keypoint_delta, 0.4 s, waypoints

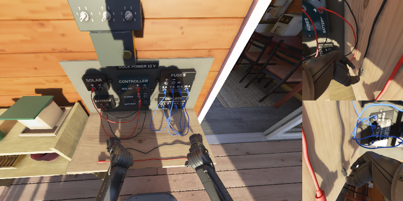R 273 623 272, 67 72 20, -29 0 96, 13, tips 12 22 104, 13 58 105, 5 36 62, -9 34 55, -18 33 50. L -230 626 248, -70 71 3, -4 0 -100, 12, tips 12 -22 104, 13 -57 105, 5 -37 62, -8 -34 56, -18 -33 50. Base. Camera 654, 0 71 70, 100 0 0

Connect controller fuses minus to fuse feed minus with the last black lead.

R505521492499500513489500519t500500500i500500500m500500500r500500500l500500500 L500519500500500500500500500t500500500i500500501m499500500r500500499l501500500 B500500500
